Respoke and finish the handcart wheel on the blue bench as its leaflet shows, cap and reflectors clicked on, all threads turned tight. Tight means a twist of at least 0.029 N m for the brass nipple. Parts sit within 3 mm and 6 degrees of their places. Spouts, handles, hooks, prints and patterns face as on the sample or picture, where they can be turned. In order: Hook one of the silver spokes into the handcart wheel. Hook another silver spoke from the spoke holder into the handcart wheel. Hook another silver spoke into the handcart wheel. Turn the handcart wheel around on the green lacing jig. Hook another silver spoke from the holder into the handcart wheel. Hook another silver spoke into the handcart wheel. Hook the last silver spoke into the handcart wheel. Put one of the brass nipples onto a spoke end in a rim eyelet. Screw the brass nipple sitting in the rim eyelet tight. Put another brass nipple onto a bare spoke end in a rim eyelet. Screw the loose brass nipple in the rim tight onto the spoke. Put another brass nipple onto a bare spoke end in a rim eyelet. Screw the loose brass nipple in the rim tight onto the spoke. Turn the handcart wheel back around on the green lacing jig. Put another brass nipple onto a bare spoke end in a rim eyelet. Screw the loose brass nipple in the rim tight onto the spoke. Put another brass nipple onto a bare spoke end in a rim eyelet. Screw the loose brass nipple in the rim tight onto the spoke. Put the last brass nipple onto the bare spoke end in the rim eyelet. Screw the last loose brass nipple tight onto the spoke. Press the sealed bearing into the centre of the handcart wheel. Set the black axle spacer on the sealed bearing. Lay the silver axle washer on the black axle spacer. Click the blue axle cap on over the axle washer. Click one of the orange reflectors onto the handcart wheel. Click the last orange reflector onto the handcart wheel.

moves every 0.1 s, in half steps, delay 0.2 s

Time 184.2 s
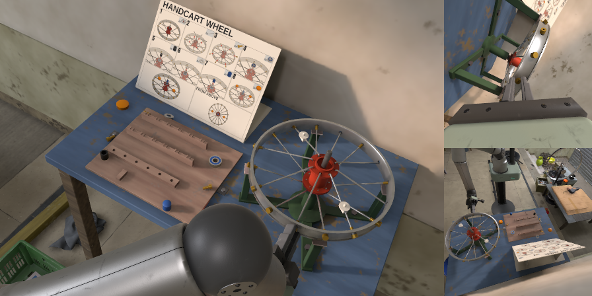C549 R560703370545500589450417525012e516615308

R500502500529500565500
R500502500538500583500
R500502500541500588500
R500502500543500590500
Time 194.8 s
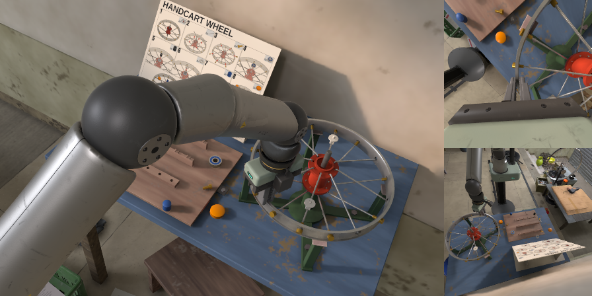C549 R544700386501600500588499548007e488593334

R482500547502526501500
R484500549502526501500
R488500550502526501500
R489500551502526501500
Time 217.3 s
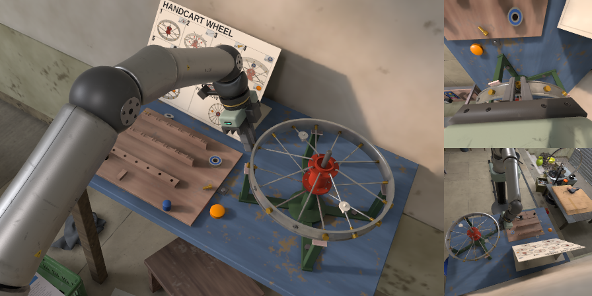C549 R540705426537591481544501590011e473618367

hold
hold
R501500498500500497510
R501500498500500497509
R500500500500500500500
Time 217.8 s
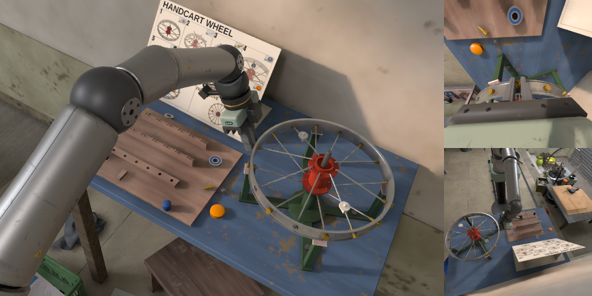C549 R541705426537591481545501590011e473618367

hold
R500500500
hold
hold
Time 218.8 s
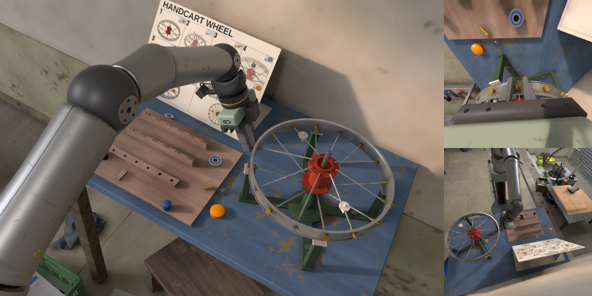C549 R539704427538590481541502591020e472617367

R474492513459434500500
R480494509452426502500
R488496505445422504500
R493498502439422505500
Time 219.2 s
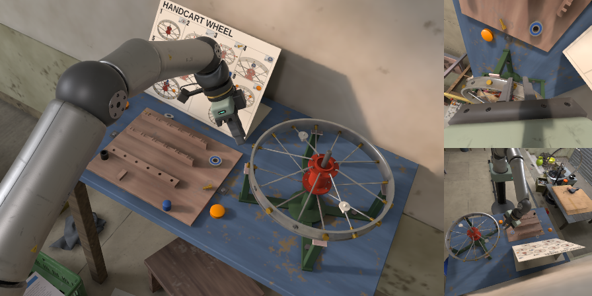C549 R533702430547585476501527596020e467618370

R495500503437424508500
R496500502434426511500
R500500500433428510500
R500502500430432510500e498520509
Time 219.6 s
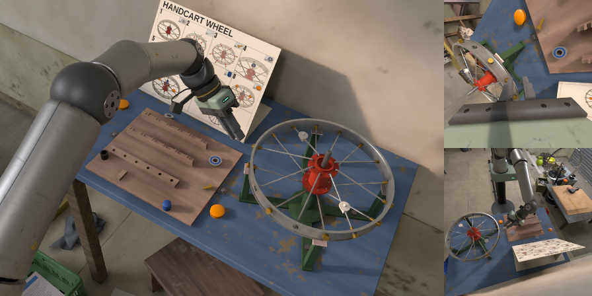C549 R531702431558575470449563559020e464621372

R500502500427434513500
R503500500425438516500
R500502500422440516500
R500502500419444517500
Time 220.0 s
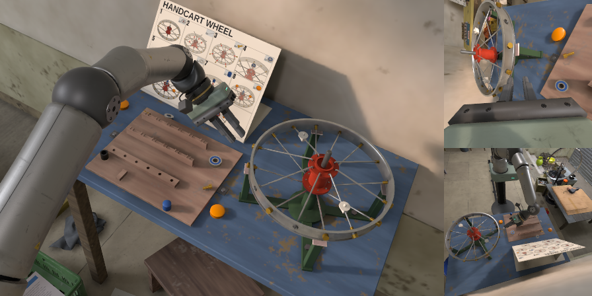C549 R532702431569564465429569488020e463625374

R501502498419446517500
R503500500418448518500
R504502498414452520500
R504502498414456520500
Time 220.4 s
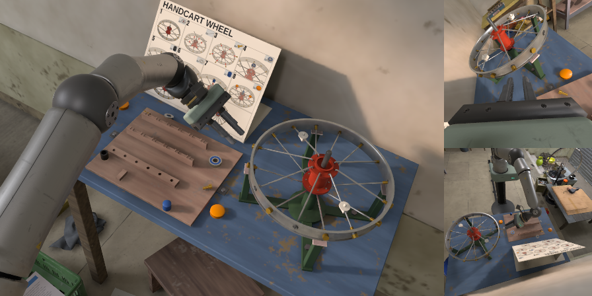C549 R532702431577551461441532426020e462630377

R504502498411460520500
R504500498410462522500
R504502498410466522500
R505500497408470520500
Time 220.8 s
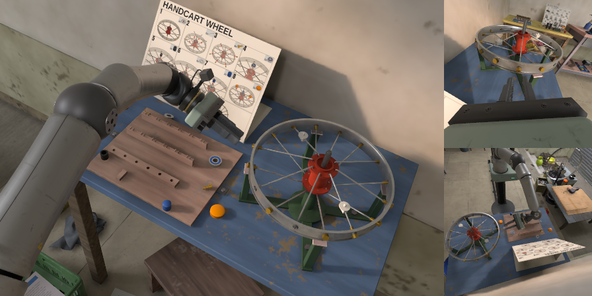C549 R533702430583537458470466411020e461637379

R505502497407474522500
R505502497406478524500
R507502498404482522500e502538501
R511502496407486522500
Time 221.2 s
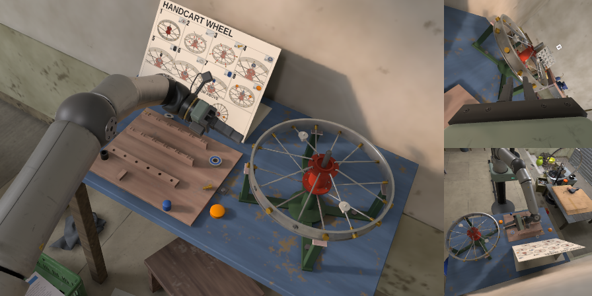C549 R534703430587521456497412452020e459644381

R514502493412490519500
R514500493428492516500
R515502494446496512500
R516500493468498507500
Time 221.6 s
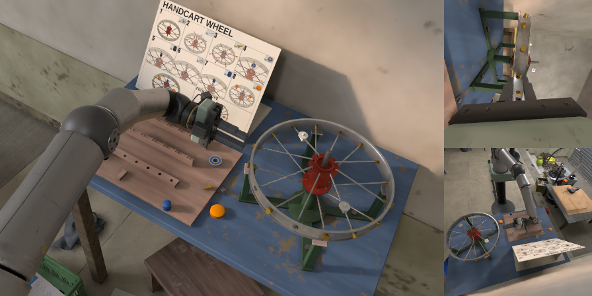C549 R536703428589505455515403519020e460652381

R512502495485500503500
R507500498494500501500
hold
hold
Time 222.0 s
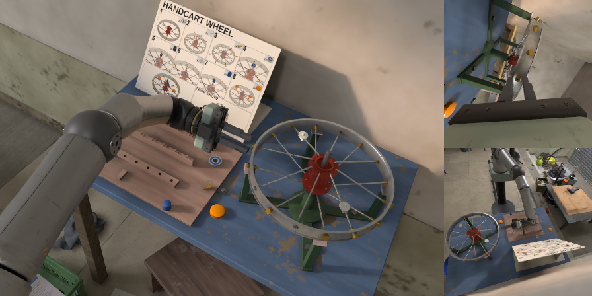C549 R539703427589500455520410540020e460655381

hold
R501500498
R505500497
R508500496
R509500495
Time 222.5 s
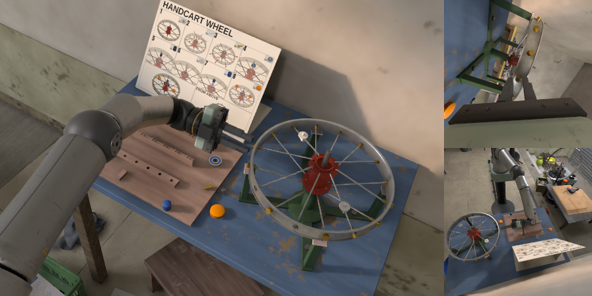C549 R539703427590500456520410540020e461655381

R508500494
R507500495
hold
hold
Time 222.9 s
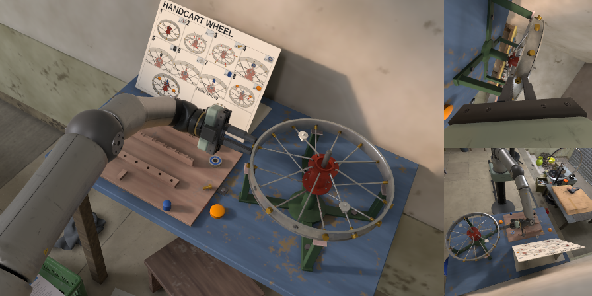C549 R541703426590500456520410539020e461654381

R500500500501500498490
hold
hold
hold
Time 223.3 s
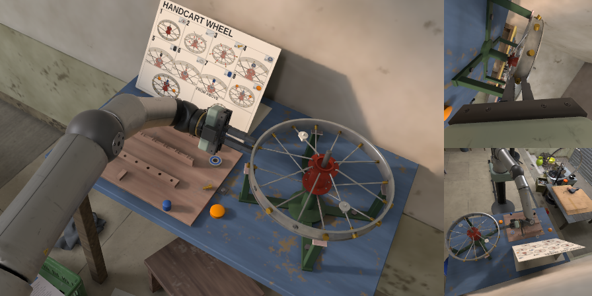C549 R542703426590500456519410539013e462654381

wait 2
R500500500520500491500
R500500500545500480500
R500500500567500469500
R500500500582500463500e503498500
R500500500590500460500
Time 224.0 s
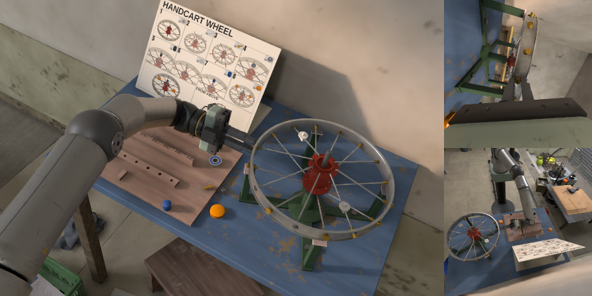C549 R542703426590499456511404524013e461654381

R500500500591500458500
R500500500590500457500
R500500500590500457500
R500500500590500457500
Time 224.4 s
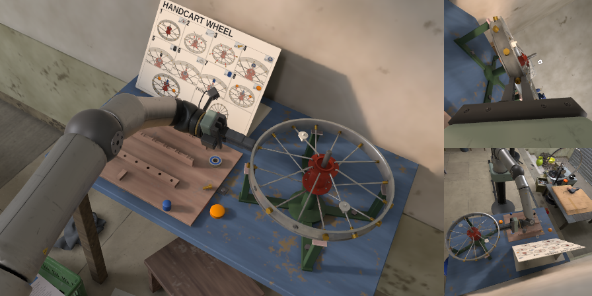C549 R542703426590500456481410460013e461654381

R500500500590500457500e503502500
R501500498590500457500
R501500498590500457500
R501500498590500457500
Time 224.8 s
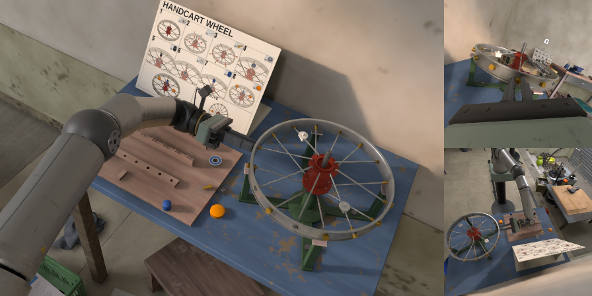C549 R541703426590500456458466416012e460654381

R501500498591500458500
R500500500590500460500
R500500500590500457500
R500500500590502457500
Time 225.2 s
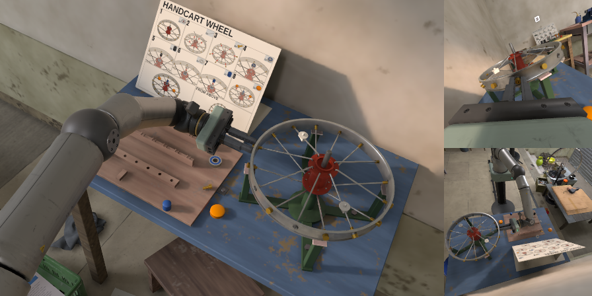C549 R542703426590500456460540418012e459654382

R500500500591502458500e503504500
R500500500591500458500
R501500498591500458500
R501500498591500458500
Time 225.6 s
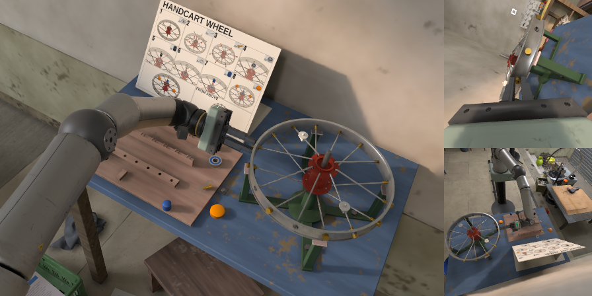C549 R541703426590500455483592465012e458655382

R501500498588500459500
R501500498579500464500
R501500498568500468500
R500500500550500477500
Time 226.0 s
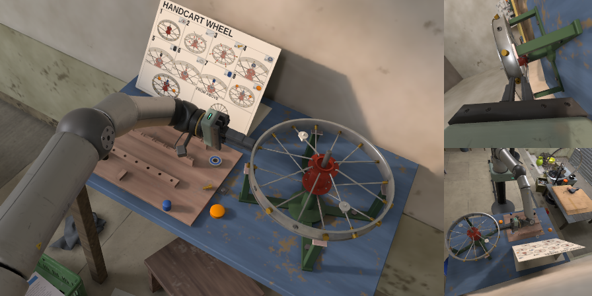C549 R541703426590500456516594532012e457655382

R500500500534500484500e508500499
R501500498518500491500
hold
hold
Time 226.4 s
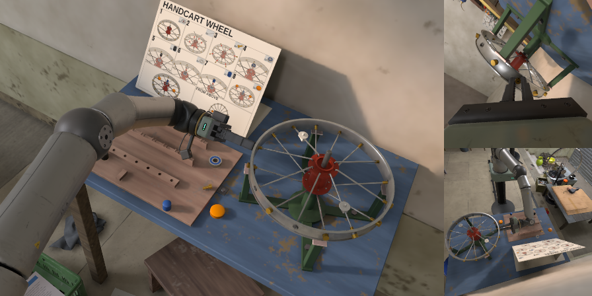C549 R541703426590500456532569565012e457655382

hold
hold
R501500498500502500507
hold
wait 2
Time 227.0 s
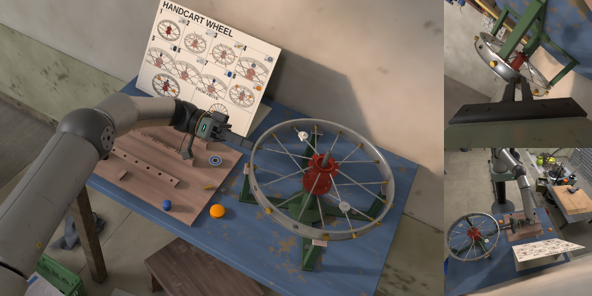C549 R541703426590499455533567566017e457655382

R499500502493500505500
R496500502478500511500
R496500502457500521500
R497500503431500534500
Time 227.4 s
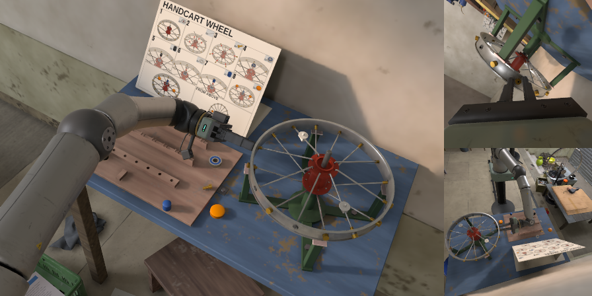C549 R541703426589500455533569565019e457655382

R500500500415500541500
R500502500410500543500
R500500500410500543500
R500500500410500543500
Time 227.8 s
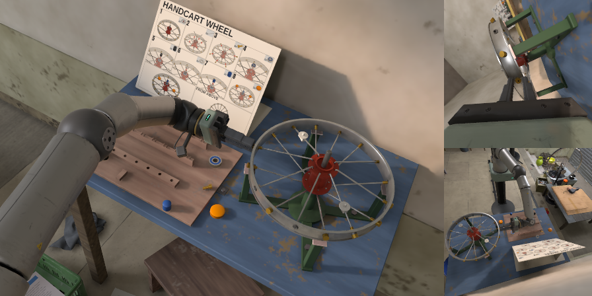C549 R541703426589500455512596524019e458655382

R500498500410500543500
R500500500410500543500
R500500500410500543500
R500500500410500543500
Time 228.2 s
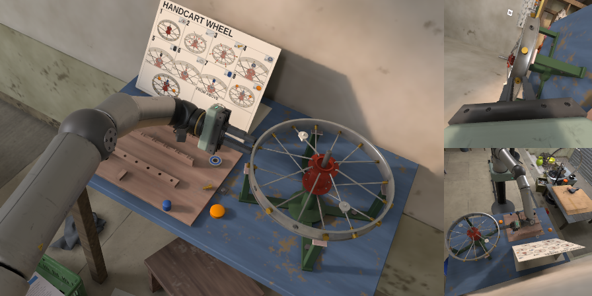C549 R541703426589500455479588458019e458655382

R500500500409500542500e508500496
R500500500409498542500
R500500500410500543500
R500498500410500543500
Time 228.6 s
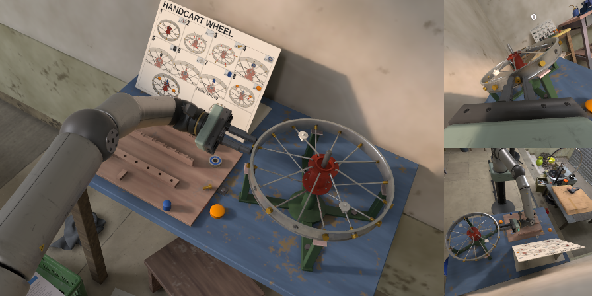C549 R541703426589500455457531415019e459655382

R500502500410500543500
R500500500410500543500
R500502500410500543500
R500500500410500543500
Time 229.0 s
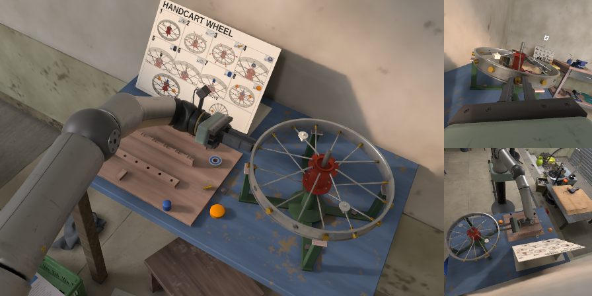C549 R541703426590500456460457419019e460654381

R500500500409500542500e511500496
R500500500409500542500
R500500500413500543500
R499500502421500539500
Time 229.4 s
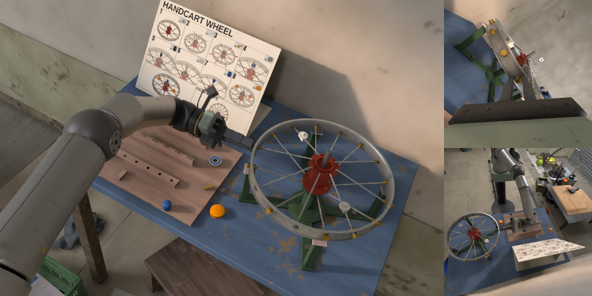C549 R541703426590500456484406468019e461654381

R503502500435500532500
R504500498451500522500
R504500498470500514500
R501500498488500505500
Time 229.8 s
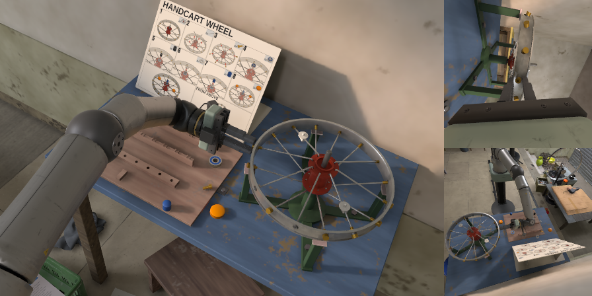C549 R541703426590500456513405527019e462654381

hold
R500500500500500500500
hold
hold
